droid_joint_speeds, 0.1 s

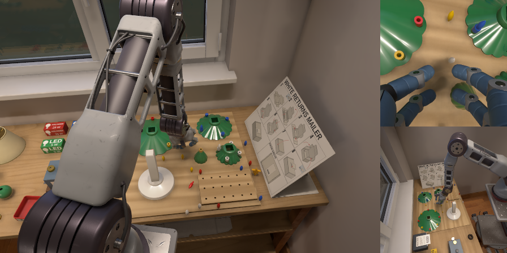R joints 8 58 119 0 -24 63, 742 -79 97, 44 -6 -89, 28 -94 20, 22, tips 18 -19 147, 18 19 147, -18 19 147, -18 -19 147. Torso joints 546. Base. Camera 68 -199 908, 68 10 -73, 12 -99 -2

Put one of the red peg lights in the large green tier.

[0.00, 0.09, 0.46, 0.12, -0.86, 0.57, 0.83, 0.000, 0.000, 0.000, 0.000, 0.000, 0.000, 0.000, 0.000, 0.000, 0.000, 0.000, 0.000, 0.000, 0.000, 0.000, 0.00]
